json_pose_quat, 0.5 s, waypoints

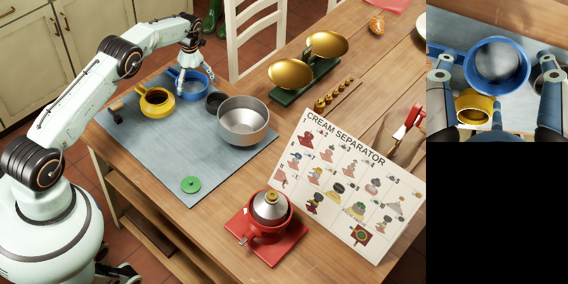R 676 102 76, 1 0 -100, -32 -95 0, 142, tips 0 -82 147, 71 41 147, -71 41 146. Base. Camera -224 -810 1303, 46 41 -78, 66 -75 0
{"arm": {"position": [0.676, 0.102, 0.076], "rotation": [0.000, 0.986, -0.164, 0.004], "gripper": 0.142, "thumb": [0.000, -0.082, 0.147], "index": [0.071, 0.041, 0.147], "middle": [-0.071, 0.041, 0.146]}, "base": [0.000, 0.000, 0.000]}

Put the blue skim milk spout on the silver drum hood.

{"arm": {"position": [0.676, 0.102, 0.059], "rotation": [0.000, 0.986, -0.164, 0.005], "gripper": 0.111, "thumb": [0.000, -0.059, 0.149], "index": [0.044, 0.025, 0.150], "middle": [-0.043, 0.025, 0.149]}, "base": [0.000, 0.000, -0.001]}
